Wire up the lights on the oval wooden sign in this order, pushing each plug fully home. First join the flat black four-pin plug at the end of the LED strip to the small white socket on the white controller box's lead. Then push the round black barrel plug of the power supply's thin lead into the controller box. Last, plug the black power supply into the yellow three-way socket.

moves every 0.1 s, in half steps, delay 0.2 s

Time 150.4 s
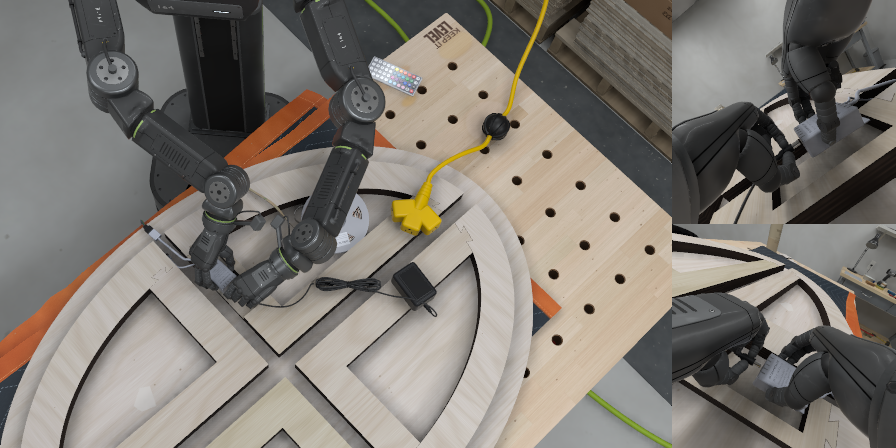C567 R465895387524594477432499426034t512516605i519563605m505562606r491536547l482535542e413844465 L471897378457589485569543558002t515474591i516457591m506462552r492464547l482465543e529860467

L492498510
L492498510
L492498510
L492498510
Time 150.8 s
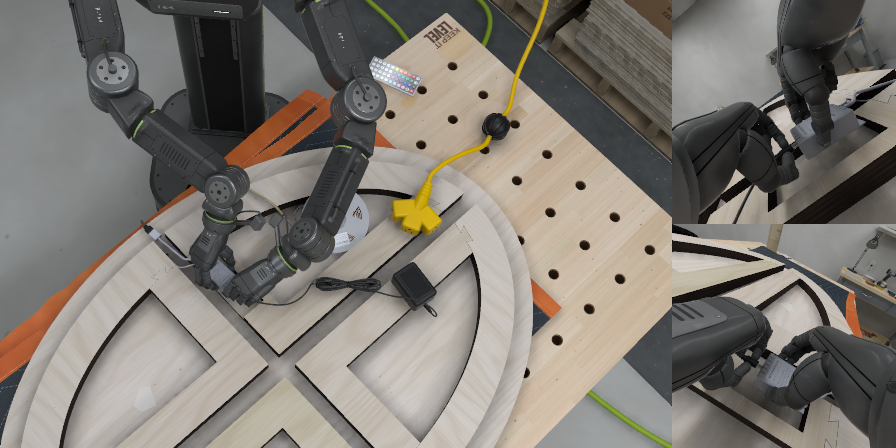C567 R465895387524594477432499426034t512516605i519563605m505562606r491536547l482535542e413844465 L471897379457589485569543558002t514474591i516457591m506462552r492464547l482465543e530861467

hold
L496498506
hold
hold
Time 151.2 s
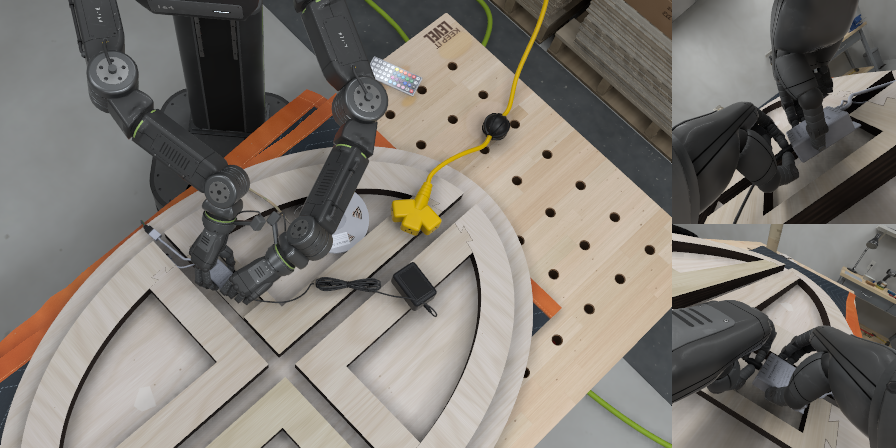C567 R465895387524594477432499426034t513516605i519563605m505562606r491536547l482535542e413844465 L470897380457589484569543558002t514474591i516457591m506462552r492464547l482465543e531861468

L498498504
L500498502
hold
hold
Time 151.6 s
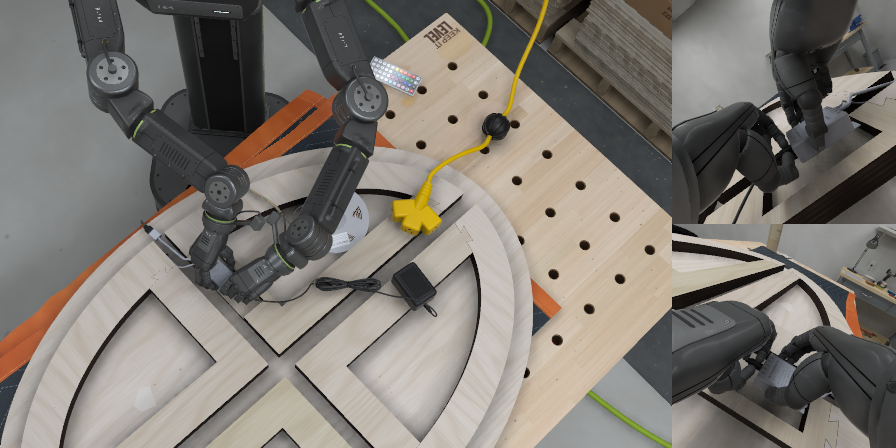C567 R465895387524594477432499426034t512516605i519563605m505562606r491536547l482535542e413844465 L470897380457589485569543558002t514474591i516457591m506462552r492464547l482465543e531861468

hold
L502496498
L506496496
L508494494
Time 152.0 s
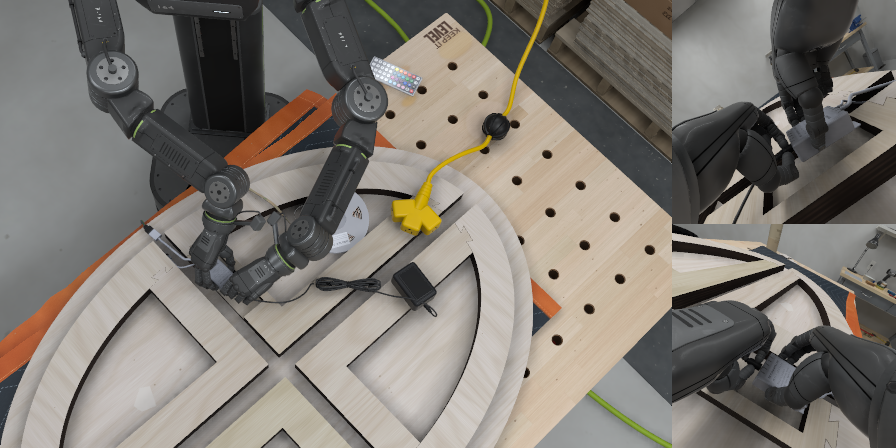C567 R465895387524594477432499426034t513516605i519563605m505562606r491536547l482535542e413844465 L470897380457589485569543558002t514474591i516457591m506462552r492464547l482465543e530861468

L506494494
L504492498
L498492502
L494494508
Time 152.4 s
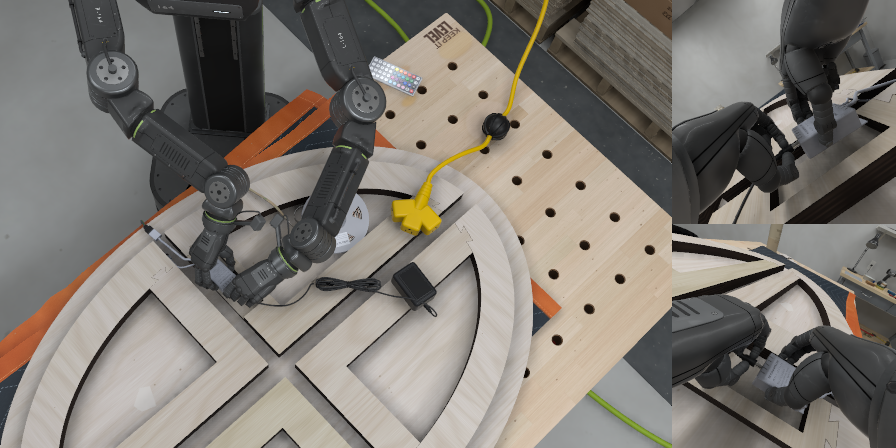C567 R465895387524594477432499426034t513516605i519563605m505562606r491536547l482535542e413844465 L471897378457589485569543558002t514474591i516457591m506462552r492464547l482465543e529861467

L492496510
L491498512
L491498512
L491498512
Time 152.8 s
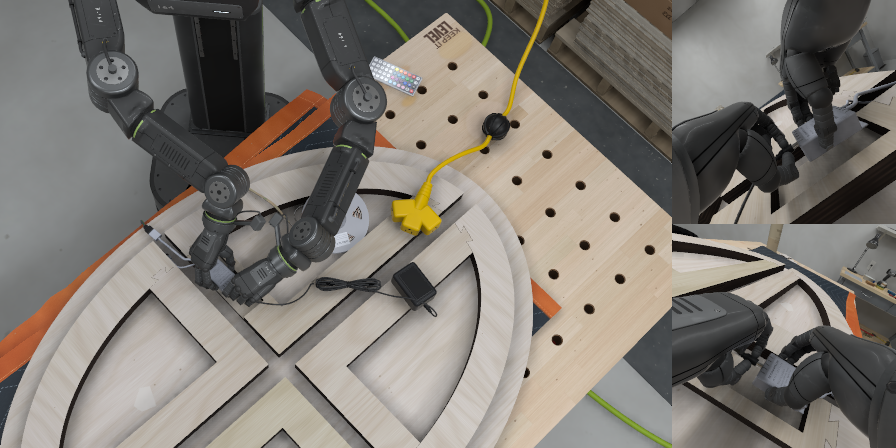C567 R465895387524594477432499426034t513516605i519563605m505562606r491536547l482535542e413844465 L471896379457589484569543558002t514474591i516457591m506462552r492464547l482465543e530860467

L492498510
hold
L494498506
hold
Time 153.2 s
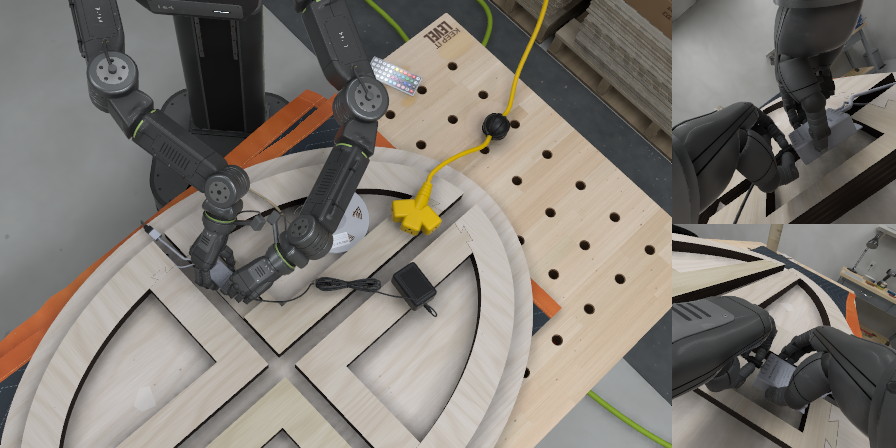C567 R465895387524594477432499426034t512516605i519563605m505562606r491536547l482535542e413844465 L470896380457589484569543558002t514474591i516457591m506462552r492464547l482465543e531860468

Lt502493497i501507496
Lt503491496i502508495
Lt502490495i501509493
Lt503488495i500511492
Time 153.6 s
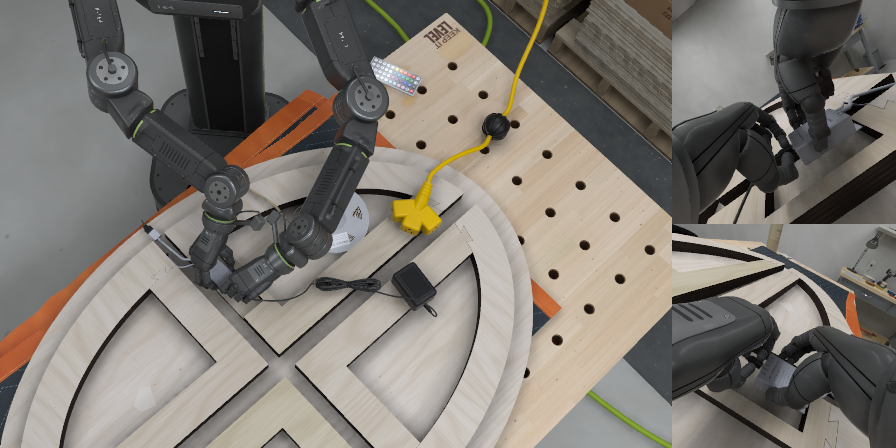C567 R465895387524594477432499427034t512516605i519562605m505562606r491536547l482535542e413844465 L470896380457589484569543558002t514474591i518457591m506462552r492464547l482465543e531860468

L498498504t503487494i502512491
hold
L500498502
L500498500
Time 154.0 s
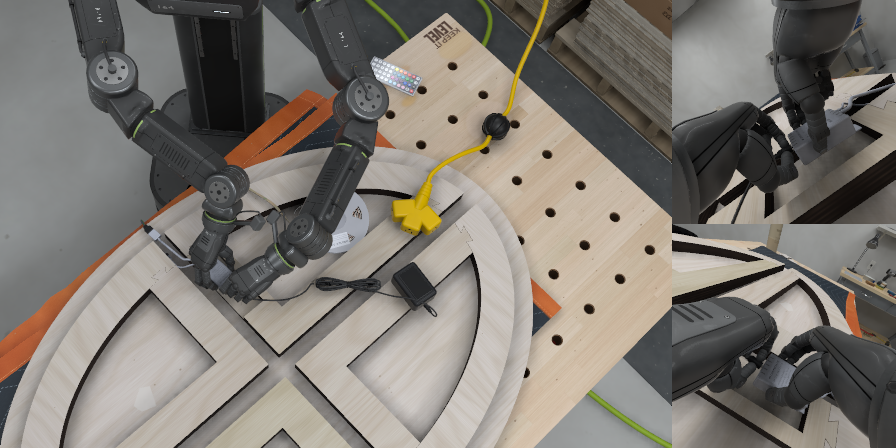C567 R465895387524594477432499427034t512516605i519563605m505562606r491536547l482535542e413844465 L469896380457589485569543558001t514473590i516457591m506462552r492464547l482465543e531860468

L500498500t503490496i502510493
Lt502495499i501506496r500500499
Lt502496499
hold
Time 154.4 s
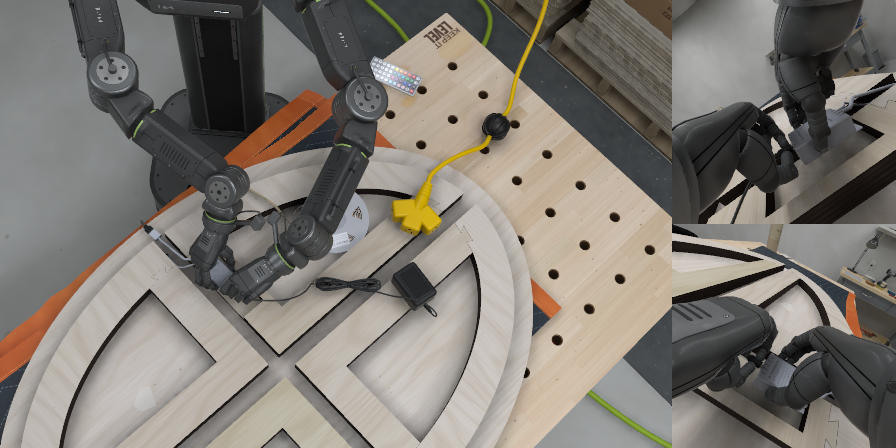C567 R465895387524594477432499426034t512516605i519563605m505562606r491536547l482535542e413844465 L470896380457589485569543558001t514473590i516457591m506462552r492464547l482465543e531860468

hold
L500498504502496500500
L500498504502494502500
L500498504504492504500
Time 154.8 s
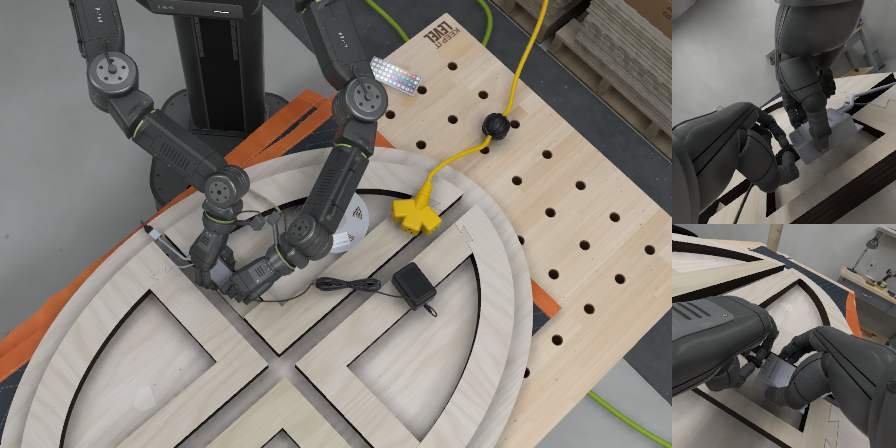C567 R465895387524594477432499427034t513516605i519563605m505562606r491536547l482535542e413844465 L470896379457589485569543558002t515474591i517457591m506462552r492464546l482465543e530860468

L498498504504492504500
L492498508
L488498509
L483500513500500502500
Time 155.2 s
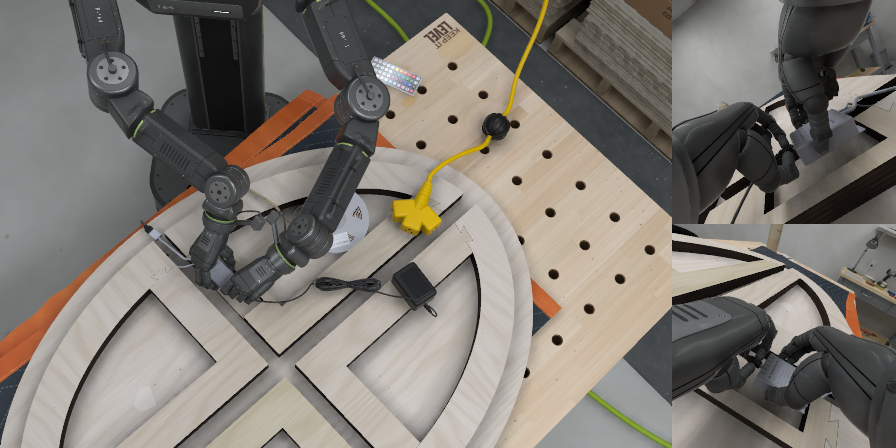C567 R465895387524594477432499426034t513516605i519563605m505562606r491536547l482535542e413844465 L470896379456588485566543562002t515474591i517457591m506462552r492464546l482465543e532860468

L479500515t502494498
Ri500483496m499483493 L477502517t503492497i501508495
L475502517t503491496i501509494
L479502515t504490495i502510493
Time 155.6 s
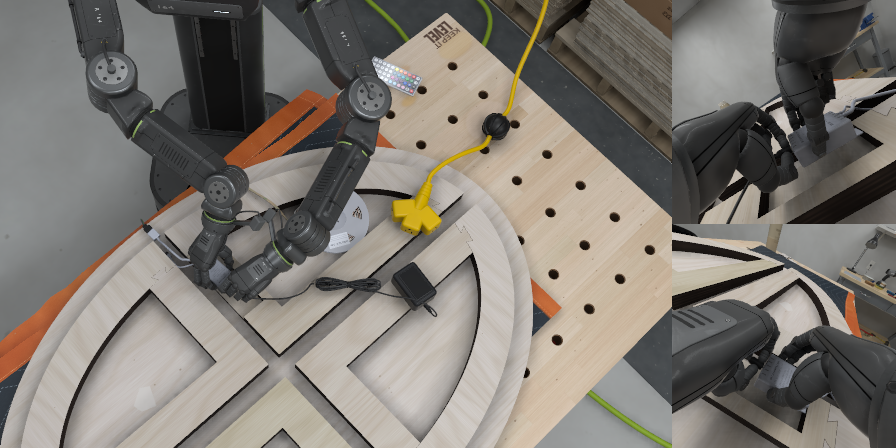C567 R464895387524594477432499427034t510516604i519562605m505563606r491536547l482535542e413844465 L468896381455588484565544562001t513474591i517457591m506462552r492464546l482465543e532861469

Lt505488495
Rt511531490m500481493 Lt505487495i503512492
hold
Rt513531490i498484496
